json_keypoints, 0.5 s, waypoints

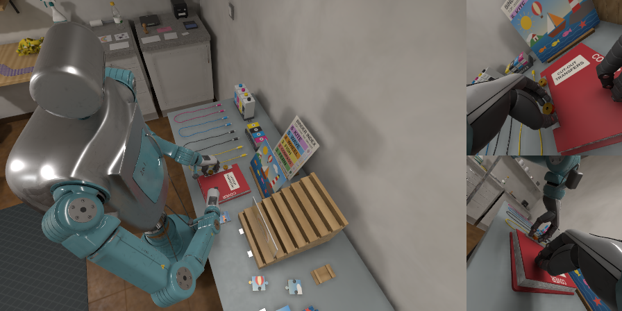R 325 34 36, 9 50 -86, 16 84 51, 0, tips 15 49 121, 24 51 125, 6 52 125. L 313 161 47, 0 0 -100, -86 -50 1, 30, tips 15 -24 125, 24 -69 126, 6 -69 125. Base. Camera 362 -462 1020, 6 59 -80, 100 -8 1
{"right": {"points": [314.0, -26.1, 139.2, 323.7, 25.9, 31.0, 326.9, 42.7, 41.2], "thumb": [14.8, 48.5, 121.5], "index": [24.1, 50.9, 125.5], "middle": [5.9, 52.1, 125.5]}, "left": {"points": [313.2, 161.5, 166.6, 291.0, 148.5, 46.8, 334.3, 173.7, 46.5], "thumb": [15.1, -23.9, 124.8], "index": [23.7, -69.1, 125.8], "middle": [6.3, -69.0, 125.1]}, "base": [0.0, 0.0, 0.000]}

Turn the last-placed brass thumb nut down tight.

{"right": {"points": [313.3, -26.1, 132.7, 322.6, 24.4, 23.8, 326.0, 41.4, 33.8], "thumb": [16.1, 46.5, 122.5], "index": [22.8, 47.4, 124.1], "middle": [5.7, 46.8, 123.4]}, "left": {"points": [312.2, 160.7, 165.3, 292.0, 154.8, 45.4, 331.0, 166.9, 45.2], "thumb": [15.2, -27.8, 124.3], "index": [23.7, -64.1, 125.3], "middle": [6.3, -64.0, 125.1]}, "base": [0.0, -0.1, -0.001]}
